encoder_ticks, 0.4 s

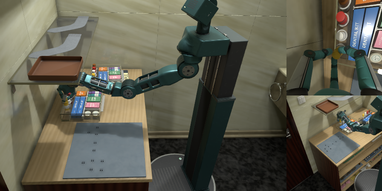R joints 17 55 52 -28 -50 -150, 732 -269 122, 29 -26 -92, -70 60 -39, 20, tips 0 -15 150, 19 11 152, -17 10 152. Torso joints 574. Base. Camera 592 1033 1014, -22 -79 -57, -97 24 4
2245,2676,2641,1731,1479,337,20,0,-15,150,19,11,152,-17,10,152,574,0,0,2048

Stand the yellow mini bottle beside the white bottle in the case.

2245,2671,2627,1723,1497,350,6,0,-15,149,11,6,148,-8,5,148,574,0,0,2048
